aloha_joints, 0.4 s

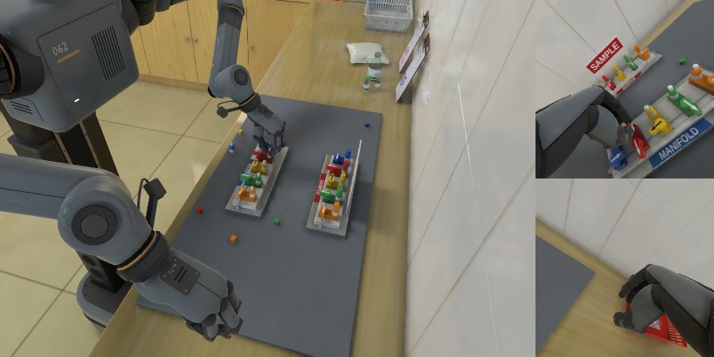R joints 99 94 -112 114 72 -38 49, 610 -352 250, 1 1 -100, 100 3 1, 28, tips 17 24 123, 25 68 125, 6 69 124, -13 40 67. L joints 60 85 -103 135 10 -56 103, 455 218 78, 0 2 -100, -100 -5 0, 5, tips 17 -36 123, 24 -58 124, 6 -57 124, -14 -43 56. Torso joints 700. Base. Camera 786 -546 755, -29 66 -69, 92 40 0
[1.040, 1.483, -1.803, 2.363, 0.174, -0.971, 1.800, 0.05, 0.017, -0.036, 0.123, 0.024, -0.058, 0.124, 0.006, -0.057, 0.124, -0.014, -0.043, 0.056, 1.730, 1.644, -1.956, 1.983, 1.255, -0.655, 0.859, 0.29, 0.017, 0.024, 0.123, 0.025, 0.068, 0.125, 0.006, 0.069, 0.124, -0.013, 0.040, 0.067, 0.700, 0.000, 0.000, 0.000]

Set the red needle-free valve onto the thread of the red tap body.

[1.242, 1.591, -2.000, 2.250, 0.357, -0.297, 1.057, 0.00, 0.020, -0.062, 0.111, 0.024, -0.046, 0.119, 0.006, -0.043, 0.117, -0.013, -0.043, 0.056, 1.728, 1.644, -1.957, 1.982, 1.252, -0.652, 0.860, 0.29, 0.017, 0.024, 0.123, 0.025, 0.068, 0.125, 0.006, 0.069, 0.124, -0.013, 0.040, 0.066, 0.701, 0.000, 0.000, 0.000]
